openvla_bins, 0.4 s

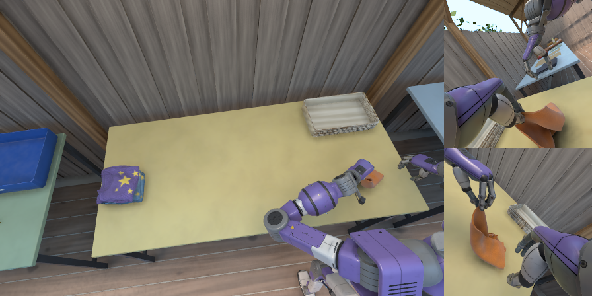R 805 106 1024, 6 49 87, -45 -77 46, 47, tips 15 16 125, 21 78 126, 4 78 125, -12 78 122. L 616 107 1041, 40 18 90, -67 73 15, 0, tips 15 -39 125, 21 -50 126, 4 -54 126, -12 -47 121. Base. Camera 1943, -6 -49 -87

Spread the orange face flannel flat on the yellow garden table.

128 128 128 128 128 128 126 128 128 128 128 128 128 128 128 128 128 128 128 120 96 101 144 142 108 0 128 128 128 128 128 128 128 128 128 128 128 128 128 128 128
